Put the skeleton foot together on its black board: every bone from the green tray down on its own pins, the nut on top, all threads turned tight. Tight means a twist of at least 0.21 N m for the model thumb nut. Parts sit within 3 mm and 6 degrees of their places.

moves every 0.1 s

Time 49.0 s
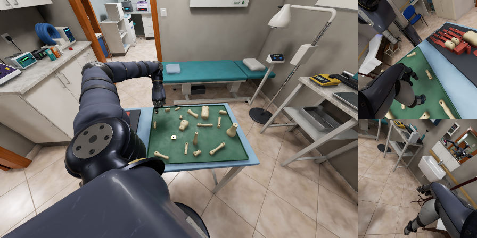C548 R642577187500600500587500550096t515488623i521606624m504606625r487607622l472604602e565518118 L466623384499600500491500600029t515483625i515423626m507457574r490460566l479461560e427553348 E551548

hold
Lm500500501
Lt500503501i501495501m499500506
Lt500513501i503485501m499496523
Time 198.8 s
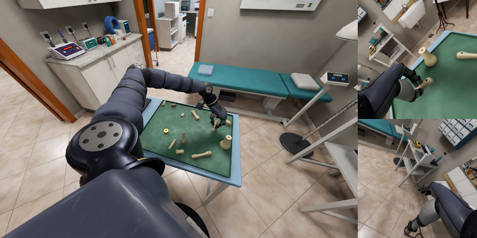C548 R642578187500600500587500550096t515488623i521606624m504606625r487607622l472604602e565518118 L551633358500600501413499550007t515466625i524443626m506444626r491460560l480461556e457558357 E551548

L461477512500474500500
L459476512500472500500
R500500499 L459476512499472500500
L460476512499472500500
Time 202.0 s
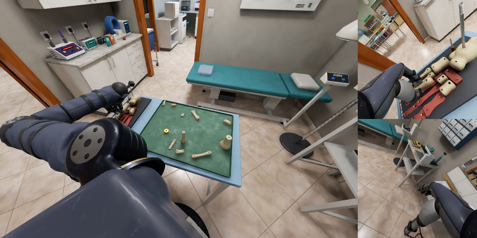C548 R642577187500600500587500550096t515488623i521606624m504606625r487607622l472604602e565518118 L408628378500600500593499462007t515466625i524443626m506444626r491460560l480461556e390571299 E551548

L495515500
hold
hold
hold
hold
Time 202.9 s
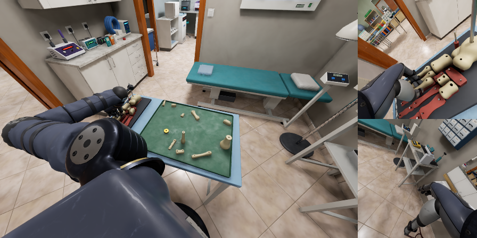C548 R642577187500600500587500550096t515488623i521606624m504606625r487607622l472604602e565518118 L406635377502600499594498467007t515466625i524443626m506444626r491460560l480461556e390572299 E551548

L500503500
L500503500
L500502500
hold
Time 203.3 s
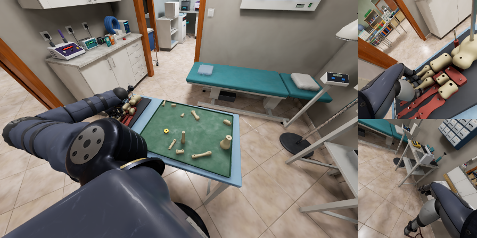C548 R642577187500600500587500550096t515488623i521606624m504606625r487607622l472604602e565518118 L406636378502600500594498467007t515466625i524443626m506444626r491460560l480461556e390572299 E551548

hold
Lt500496499i500502499m500502499
Lt500499500i500501500m500501500
Lt500502500i500498500m500498500
Lt500503500i500497500m500497500
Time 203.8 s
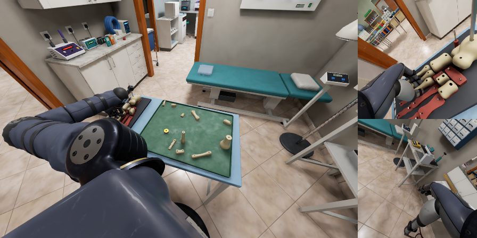C548 R642577187500600500587500550096t515488623i521606624m504606625r487607622l472604602e565518118 L406636378502600500594498467009t515467625i524443626m507444626r491460560l480461556e390572299 E551548

Lt500504500i500496500m500495500
Li500496500m500495500
Lt500501500i500497500m500494501
Li500497500m500494501
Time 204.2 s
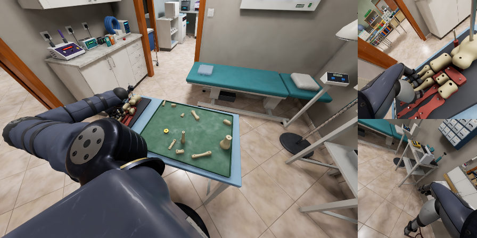C548 R642578187500600500587500550096t515488623i521606624m504606625r487607622l472604602e565518119 L406636378502600500594498467016t515471625i524439626m506441625r491460560l480461556e390572299 E551548

Li500497500
Lm500494502
L499498500m500494502
L499493500
L499488500m500496502
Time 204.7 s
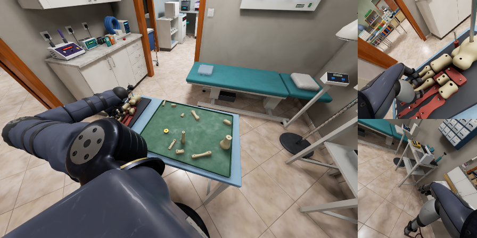C548 R642578187500600500587500550096t515488623i521606624m504606625r487607622l472604602e565518118 L406635377502600499594498467020t515470625i524436626m506435626r491460560l480461556e390572299 E551548

L501486501m500499500r500500502l500500501
L506486504i500501500m500502499r500500503l500500502
R500500499 L513487509500499500500t500499500r500500504
L520489514500498500500m500502499r499499503l500500502e508500522
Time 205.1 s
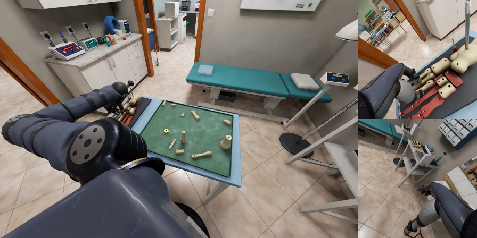C548 R642577187500600500587500550096t515488623i521606624m504606625r487607622l472604602e565518119 L408629379502600500594498467019t515470625i524437626m506436626r491460563l479461557e391570302 E551548

L527491519500498500500r500500502e512499530
L535490525500497501500m500501500r500500502l500500501e517495539
L543487531500497501500m500501500r500500502l500500501e523481549
L548488535500496501500e531474555
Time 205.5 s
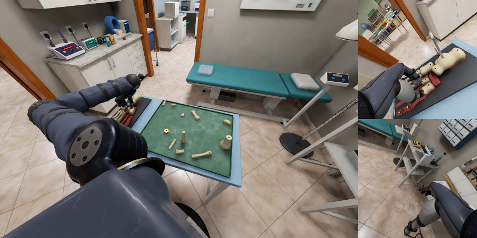C548 R642577187500600500587500550096t515488623i521606624m504606625r487607622l472604602e565518118 L423624390502600500596498471018t515469625i524437626m506437626r490460565l479461559e398567318 E551548

L550492535500496501500e538470555
L551498536500496500500e545472551
L551504536500496500500
L551508536501496500500
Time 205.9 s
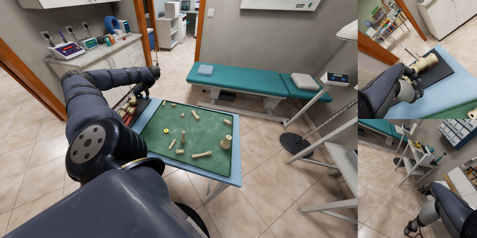C548 R642577187500600500587500550096t515488623i521606624m504606625r487607622l472604602e565518118 L444623405501600500597499477017t515469625i524437626m506437625r490460566l479461559e417555341 E551548

L550513535501496500500
L548516534500496500500
L546517532500496500500
L538518526
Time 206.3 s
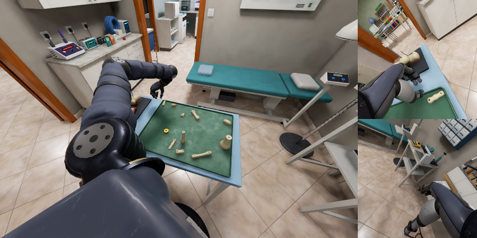C548 R642577187500600500587500550096t515488623i521606624m504606625r487607622l472604602e565518118 L465629420500600500599500484017t515469625i524437626m506437625r490460566l479461559e446552355 E551548

R500500500 L522520516501499500500
L509515507
L502507502
hold
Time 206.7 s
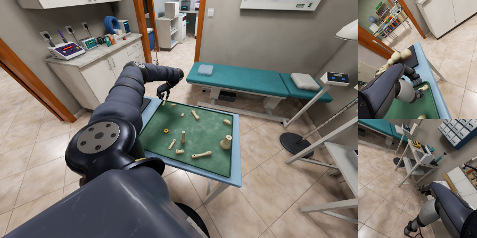C548 R642577187500600500587500550096t515488623i521606624m504606625r487607622l472604602e565518118 L471636424500600500599500485017t515469625i524437626m506437625r490460566l479461559e457557357 E551548

R500500500
hold
hold
hold
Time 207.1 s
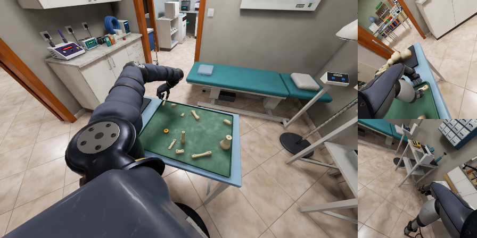C548 R642577187500600500587500550096t515488623i521606624m504606625r487607622l472604602e565518118 L471636424500600500599500485017t515469625i524437626m506437625r490460566l479461559e457557357 E551548

L498499500
hold
hold
hold
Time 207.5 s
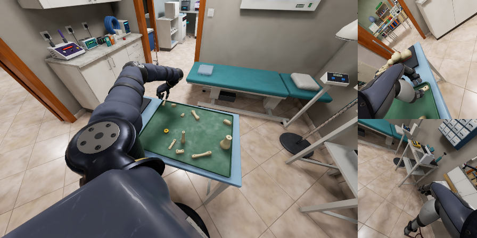C548 R642577187500600500587500550096t515488623i521606624m504606625r487607622l472604602e565518118 L471636425500600500599500485017t515469625i524437626m506437625r490460566l479461559e457556357 E551548

L501506500t500503500i500498500m500497500
L501512500
L500514500i500498500
L500512500
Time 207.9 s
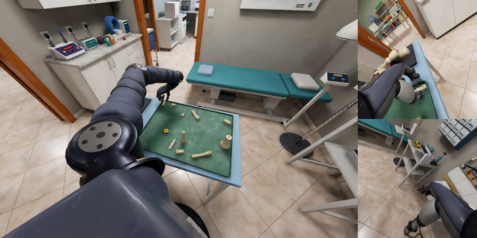C548 R642577187500600500587500550096t515488623i521606624m504606625r487607622l472604602e565518118 L471640425500600500599500485022t515472625i524435626m506435625r490460566l479461559e458559357 E551548

L500510500
L500508500
L501508500499500500500
R500500501 L502508500
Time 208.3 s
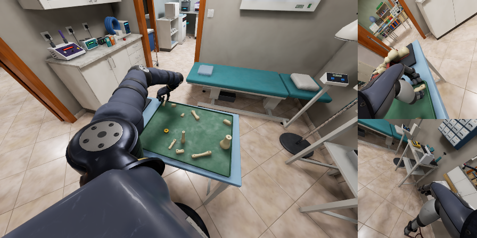C548 R642578187500600501587500550096t515488623i521606624m504606625r487607622l472604602e565518119 L471642426499600501599501485022t515472625i524436625m506435625r490460566l479461559e460560358 E551548

Li500498501
hold
L501506500
L501500500499500499500
L500494500500500500500
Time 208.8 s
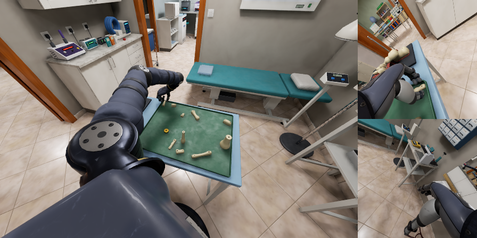C548 R642578187500600500587500550096t515488623i521606624m504606625r487607622l472604602e565518119 L471641425499600501599501485023t515472625i524434626m506434625r490460566l479461559e460560358 E551548

L499489500500500500500
L499486499
R500500499 L500486499500500499500i500501500
L500488499
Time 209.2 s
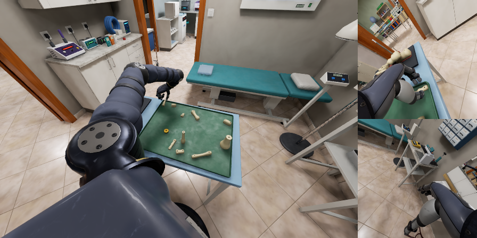C548 R642577187500600500587500550096t515488623i521606624m504606625r487607622l472604602e565518119 L471636425499600501599501485023t515472625i524434626m506434625r490460566l479461559e457557357 E551548

L500493501
hold
hold
hold
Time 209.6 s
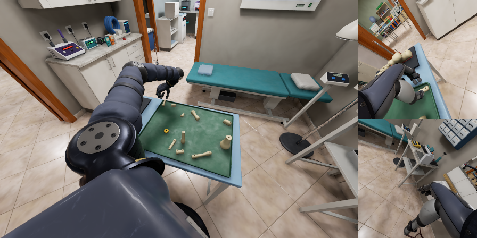C548 R642577187500600500587500550096t515488623i521606624m504606625r487607622l472604602e565518118 L471634425500600501599500485023t515472625i524435626m506434625r490460566l479461559e456556357 E551548

hold
hold
hold
L500501499
hold
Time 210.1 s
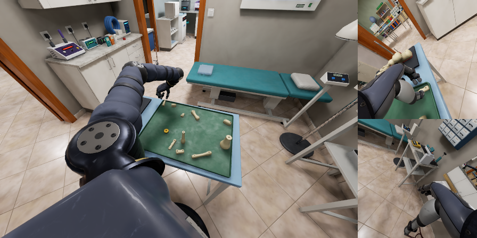C548 R642577187500600500587500550096t515488623i521606624m504606625r487607622l472604602e565518118 L471635424500600501599500485023t515472625i524435626m506434625r490460566l479461559e456557357 E551548

L500500500
hold
hold
L500495500
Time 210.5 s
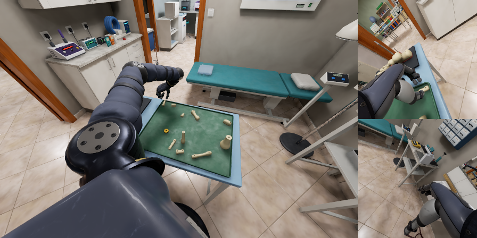C548 R642577187500600500587500550096t515488623i521606624m504606625r487607622l472604602e565518118 L471635425500600501599500485023t515472625i524435626m506434625r490460566l479461559e456557357 E551548

L500490500
L500490500
L501493499499500499500
L501501500
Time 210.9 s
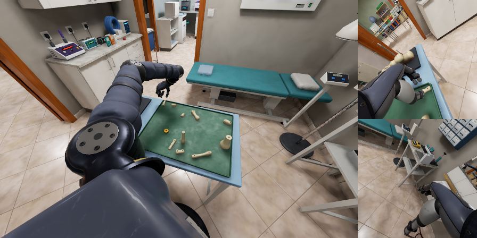C548 R642577187500600500587500550096t515488623i521606624m504606625r487607622l472604602e565518119 L471631425500600500599500485023t515472625i524435626m506434625r490460566l479461559e455555357 E551548

L500509500
L500512500
L500511500
L500507500
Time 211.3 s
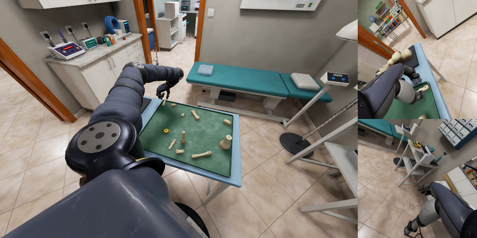C548 R642577187500600500587500550096t515488623i521606624m504606625r487607622l472604602e565518118 L471636424500600500599500485023t515472625i524435626m506434625r490460566l479461559e456557357 E551548

hold
hold
hold
L499506500
L499511500500500501500
